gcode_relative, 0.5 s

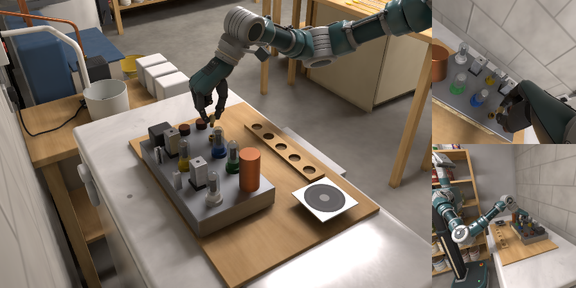R 616 -256 134, 1 1 -100, 98 18 1, 5, tips 15 31 124, 16 57 125, 6 45 63, -10 42 56, -22 42 50. Base. Camera 854 516 652, -25 -76 -60, -94 34 -4

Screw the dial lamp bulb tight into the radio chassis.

G91 G1 X0.0 Y-2.4 Z-18.8 A0.0 B0.0 C0.0 S0.0
